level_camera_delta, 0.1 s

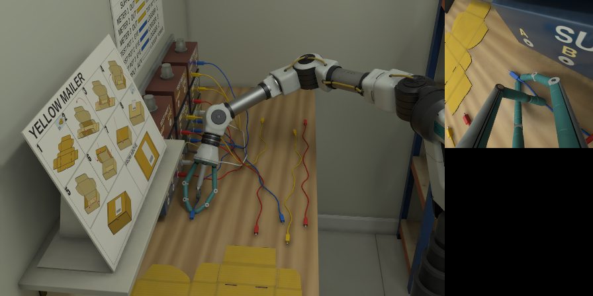R -121 1026 1279, -26 77 -58, 0 60 80, 35, tips 0 53 154, 10 5 199, -8 2 198. Base. Camera 1038, -2 53 85, 100 3 0

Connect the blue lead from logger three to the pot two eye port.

R500503500500499500506t500500500i500501500m495511504 B500500500
